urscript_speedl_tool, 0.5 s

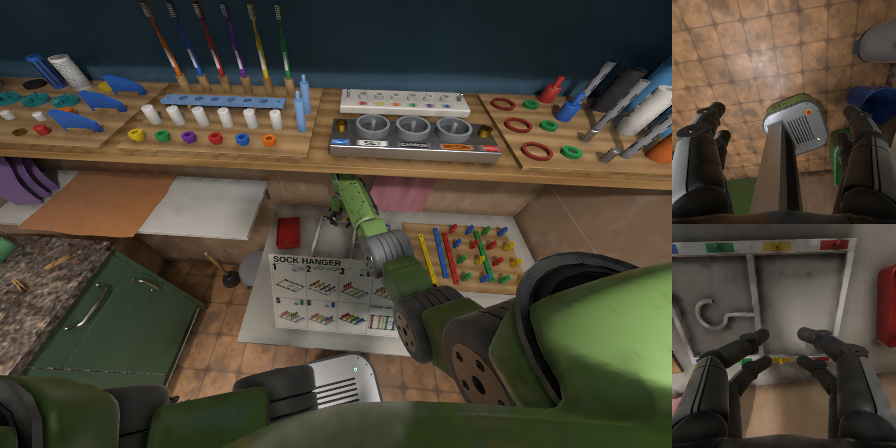R 27 728 534, 0 100 0, -98 0 18, 30, tips 18 -23 146, 18 23 146, -18 23 146, -18 -23 146. L -440 778 -111, 0 100 0, 23 0 97, 126, tips 18 74 147, 18 -74 147, -18 -74 147, -18 74 147. Base. Head -12 54. Camera 1649, 0 81 58, 100 0 0

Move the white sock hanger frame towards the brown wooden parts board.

speedl(in_tool([-0.043, -0.092, 0.090, 0.00, 0.00, 0.02]), a=5) # right
rq_move(194) # right
set_thumb([0.000, 0.000, 0.000]) # right
set_index([0.000, 0.000, 0.000]) # right
set_middle([0.000, 0.000, 0.000]) # right
set_ring([0.000, 0.000, 0.000]) # right
speedl(in_tool([0.000, 0.000, 0.000, 0.00, 0.00, 0.00]), a=5) # left
rq_move(0) # left
set_thumb([0.000, 0.000, 0.000]) # left
set_index([0.000, 0.000, 0.000]) # left
set_middle([0.000, 0.000, 0.000]) # left
set_ring([0.000, 0.000, 0.000]) # left
set_base([0.000, 0.000, 0.000])
set_head([0.00, 0.00])
